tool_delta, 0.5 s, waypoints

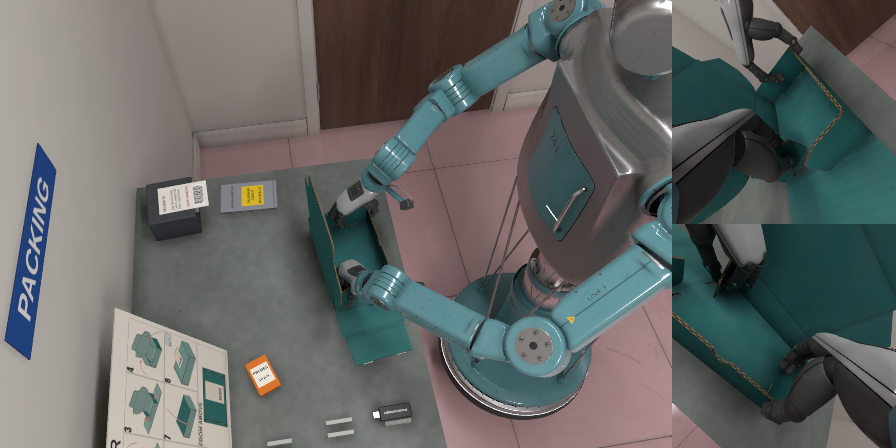R 28 1158 779, 14 97 19, -96 18 -21, 54, tips 15 12 124, 21 80 126, 6 80 125. L 4 1183 593, -19 98 -7, 50 3 -87, 0, tips 16 -42 123, 18 -54 125, 4 -52 123. Base. Camera 1211, -2 84 55, 100 2 0

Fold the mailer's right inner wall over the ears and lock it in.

R498508499499497490518t500492500i500508500m497511501 L504505516498501500501t501480491i502516493m501505498 B500500500
